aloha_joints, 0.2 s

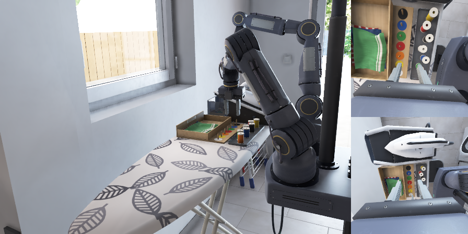R joints -3 7 5 71 -21 104 -87, 405 -300 1230, 0 0 -100, -100 0 0, 44. L joints -30 37 23 91 -23 66 -28, 374 -101 1043, 1 -15 -99, -100 -1 -1, 42. Torso joints 511. Base. Camera -85 1187 1399, 49 -83 -26, -87 -50 -5
[-0.528, 0.637, 0.401, 1.583, -0.407, 1.147, -0.490, 0.38, -0.047, 0.118, 0.091, 1.239, -0.369, 1.814, -1.523, 0.40, 0.511, 0.000, 0.000, 0.000]

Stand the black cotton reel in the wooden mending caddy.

[-0.583, 0.645, 0.415, 1.625, -0.394, 1.092, -0.416, 0.38, 0.003, 0.034, 0.056, 1.265, -0.366, 1.841, -1.629, 0.43, 0.511, 0.000, 0.000, 0.000]
